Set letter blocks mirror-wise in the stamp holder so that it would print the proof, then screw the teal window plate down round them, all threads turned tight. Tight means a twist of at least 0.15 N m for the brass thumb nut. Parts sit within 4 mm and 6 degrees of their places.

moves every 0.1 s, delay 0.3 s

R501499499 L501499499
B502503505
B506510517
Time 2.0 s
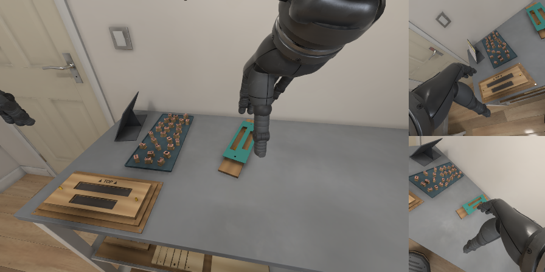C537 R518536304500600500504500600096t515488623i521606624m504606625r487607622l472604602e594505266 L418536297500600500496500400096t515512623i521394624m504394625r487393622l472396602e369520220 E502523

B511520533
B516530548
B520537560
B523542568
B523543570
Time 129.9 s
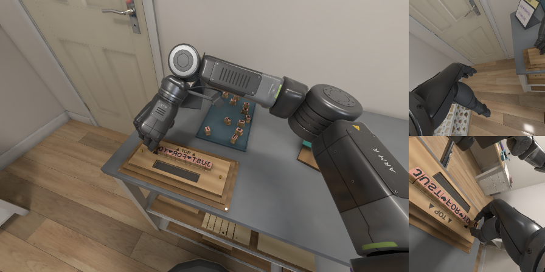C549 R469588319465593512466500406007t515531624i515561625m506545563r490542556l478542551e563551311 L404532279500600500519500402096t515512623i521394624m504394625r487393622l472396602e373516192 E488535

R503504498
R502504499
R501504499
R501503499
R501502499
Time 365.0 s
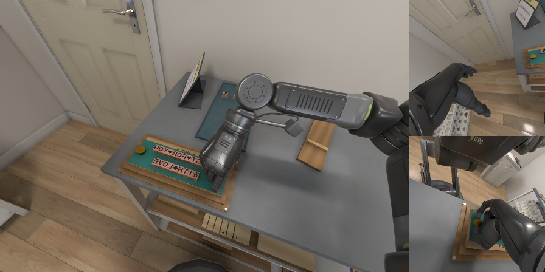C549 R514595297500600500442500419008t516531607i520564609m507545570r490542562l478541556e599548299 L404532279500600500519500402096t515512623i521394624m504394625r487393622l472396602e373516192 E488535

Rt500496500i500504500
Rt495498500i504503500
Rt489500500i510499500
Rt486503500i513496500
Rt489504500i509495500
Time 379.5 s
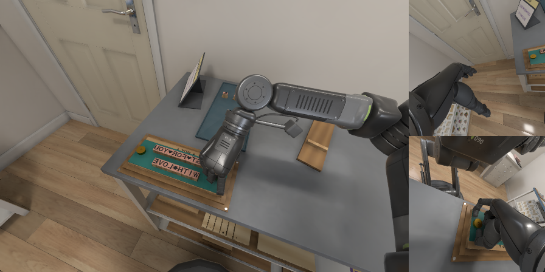C549 R514595297500600500442500419011t504529607i531564608m507545570r490542562l478541556e599548299 L404532279500600500519500402096t515512623i521394624m504394625r487393622l472396602e373516192 E488535

Ri496496499
Rt506503498i495497498
Rt507503498i495497498
Rt508503498i494497498
Rt509502497
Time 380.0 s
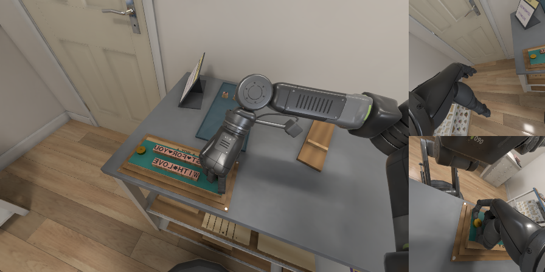C549 R514595297500600500442500419004t506533607i528559608m507545570r490542562l478541556e599548299 L404532279500600500519500402096t515512623i521394624m504394625r487393622l472396602e373516192 E488535

Rt508503497i494495497
Rt507503497
hold
Rt503497499i499500499
Rt502496500i499504500
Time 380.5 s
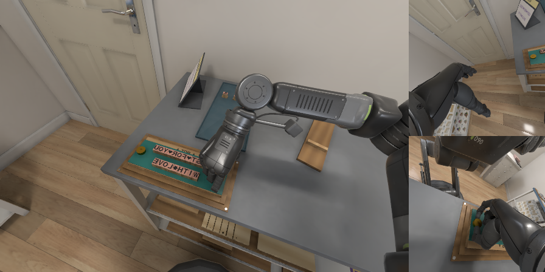C549 R514595297500600500442500419008t514532607i521564609m507545570r490542562l478541556e599548299 L404532279500600500519500402096t515512623i521394624m504394625r487393622l472396602e373516192 E488535

Rt501496500
Rt496498500i503503500
Rt490500500i509499499
Rt486502500i513496499
Rt488503500i510495500
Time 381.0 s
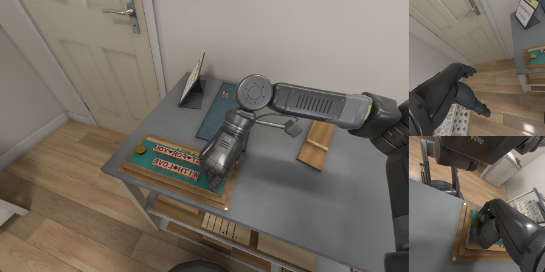C549 R514595297500600500442500419014t519527607i517567609m507545570r490542562l478541556e599548299 L404532279500600500519500402096t515512623i521394624m504394625r487393622l472396602e373516192 E488535

Rt495505500i504494500
Rt502507499i499493499
Rt505508499i496492498
Rt506506499i496494498
Rt505504499
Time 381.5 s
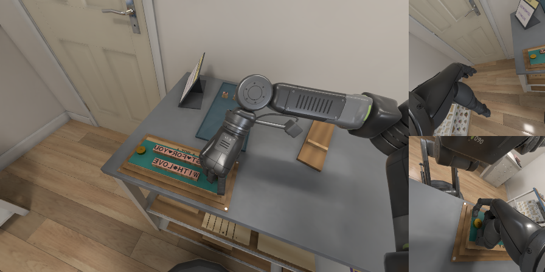C549 R514595297500600500442500419009t503529607i531563608m507545570r490542562l478541556e599548299 L404532279500600500519500402096t515512623i521394624m504394625r487393622l472396602e373516192 E488535

Rt506503499i496497498
Rt507503498i495497498
Rt507503498i494497498
Rt508503497i494497497
Rt508503497i494495497
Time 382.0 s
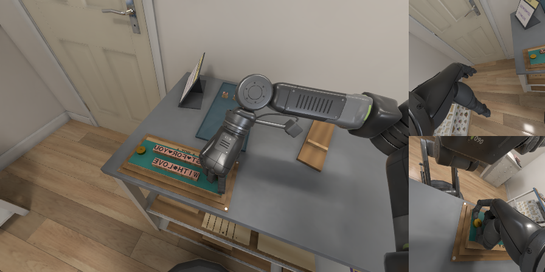C549 R514595297500600500442500419004t507533607i528559608m507545570r490542562l478541556e599548299 L404532279500600500519500402096t515512623i521394624m504394625r487393622l472396602e373516192 E488535

Rt507503497i495494497
Rt506503497
Rt504497499i499499499
Rt503497500i500502500
Rt501496500i499504500
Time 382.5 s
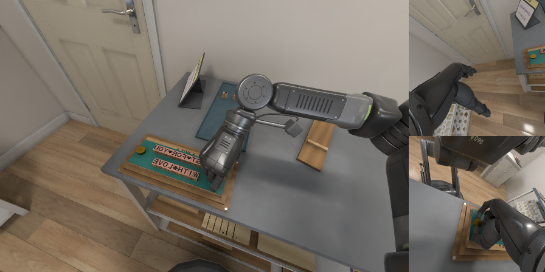C549 R514595297500600500442500419008t515531607i519565609m507545570r490542562l478541556e599548299 L404532279500600500519500402096t515512623i521394624m504394625r487393622l472396602e373516192 E488535

Rt498497500i502504500
Rt492499500i507501500
Rt487501500i512497500
Rt486503500i511495500
Rt492504500i506495499
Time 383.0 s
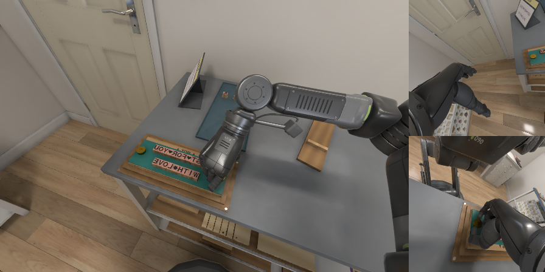C549 R514595297500600500442500419015t519526607i517568608m507545570r490542562l478541556e599548299 L404532279500600500519500402096t515512623i521394624m504394625r487393622l472396602e373516192 E488535

Rt499506500i500494499
Rt504508499i496492498
Rt506508498i496492498
Rt505505499i497496499
Rt506504498i497497498
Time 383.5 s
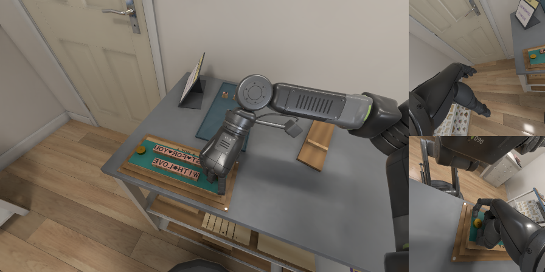C549 R514595297500600500442500419008t504530607i530562608m507545570r490542562l478541556e599548299 L404532279500600500519500402096t515512623i521394624m504394625r487393622l472396602e373516192 E488535

Ri496497498
Rt507503498i495497498
Rt508502498i494497498
Rt509502497i494496497
Rt508503497i494495497
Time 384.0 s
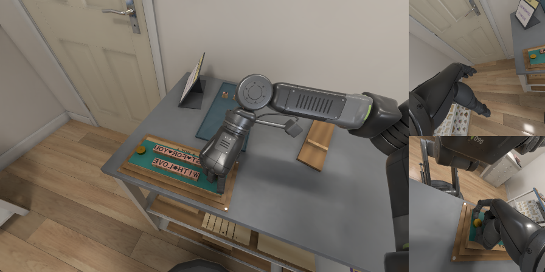C549 R514595297500600500442500419005t507533607i527560608m507545570r490542562l478541556e599548299 L404532279500600500519500402096t515512623i521394624m504394625r487393622l472396602e373516192 E488535

Rt507503497
hold
Rt502497500i499501500
Rt502496500i500504500
Rt500496500
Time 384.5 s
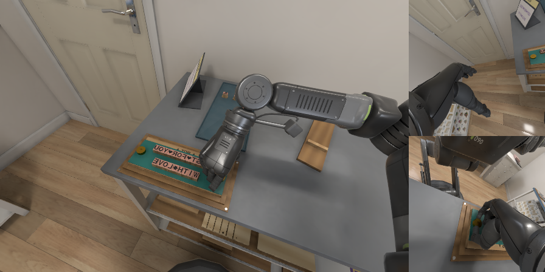C549 R514595297500600500442500419009t517531607i518565609m507545570r490542562l478541556e599548299 L404532279500600500519500402096t515512623i521394624m504394625r487393622l472396602e373516192 E488535

Rt495498500i505502500
Rt489500500i510499500
Rt486502500i513496500
Rt489504500i508495500
Rt496505499i503494499
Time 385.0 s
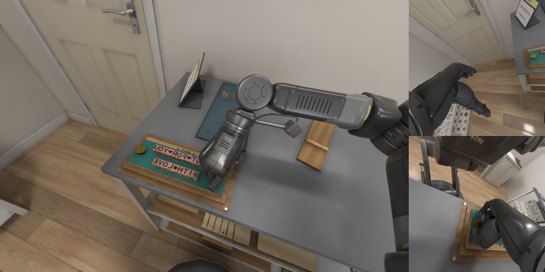C549 R514595297500600500442500419015t519526607i518568608m507545570r490542562l478541556e599548299 L404532279500600500519500402096t515512623i521394624m504394625r487393622l472396602e373516192 E488535

Rt502507499i497493498
Rt505508499i495492498
Rt505506499
Rt505504499
Rt506503499i496497498
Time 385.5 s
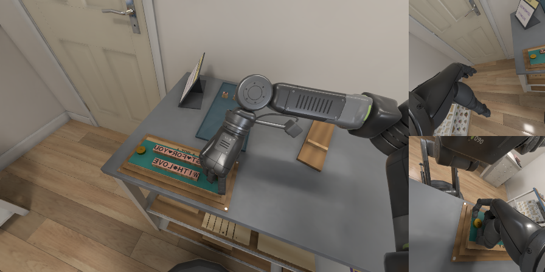C549 R514595297500600500442500419006t505532606i530561608m507545570r490542562l478541556e599548299 L404532279500600500519500402096t515512623i521394624m504394625r487393622l472396602e373516192 E488535

Rt507503498
Rt508503498i495497497
Rt508503497i494496497
Rt509503497i494495497
Rt507503497i495494497
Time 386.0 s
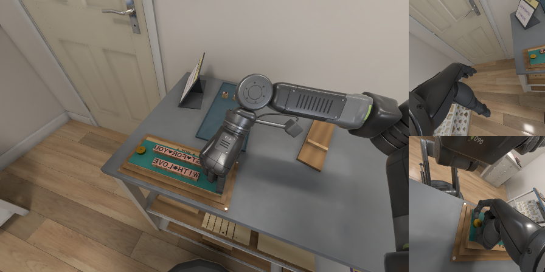C549 R514595297500600500442500419005t508533607i526561609m507545570r490542562l478541556e599548299 L404532279500600500519500402096t515512623i521394624m504394625r487393622l472396602e373516192 E488535

Rt506503497
Rt503497499i499500499
Rt503496500i500503500
Rt501496500i499504500
Rt497497500i502503500
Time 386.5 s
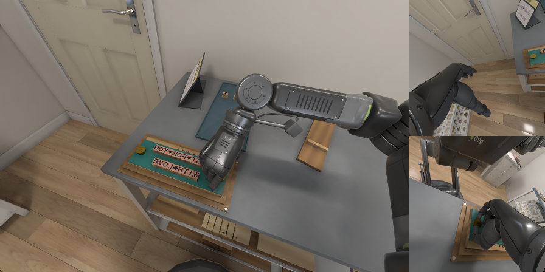C549 R514595297500600500442500419009t517531607i517564609m507545570r490542562l478541556e599548299 L404532279500600500519500402096t515512623i521394624m504394625r487393622l472396602e373516192 E488535

Rt491500500i508500500
Rt487502500i513497500
Rt487504500i511495500
Rt493505500i505495499
Rt500506500i499493499
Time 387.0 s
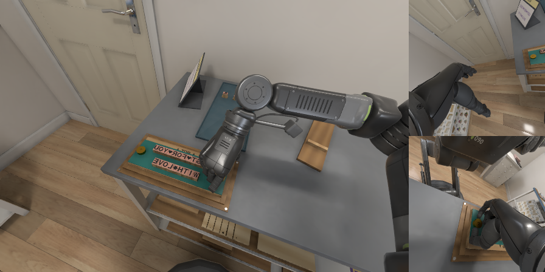C549 R514595297500600500442500419015t517526607i519568608m507545570r490542562l478541556e599548299 L404532279500600500519500402096t515512623i521394624m504394625r487393622l472396602e373516192 E488535

Rt505508499i496492498
Rt506506499i496493498
Rt505504499
Rt506503498i496497498
Rt506503498i495497498
